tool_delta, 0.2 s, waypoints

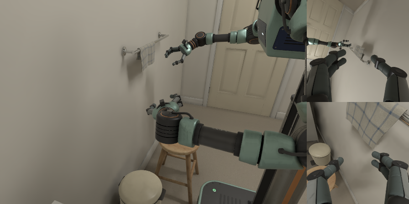R 114 335 1234, -83 49 -28, -51 -44 74, 68, tips 0 -44 145, 12 41 147, -12 41 147. L 43 345 651, 0 21 98, -94 34 -7, 59, tips 0 40 146, 12 -36 147, -12 -36 147. Camera 1311, 0 47 89, 100 -1 0

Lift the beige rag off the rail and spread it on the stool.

R514539505497497495507t500497501i500504500m500504500 L500500500500500500491t500496499i500501500m500501500
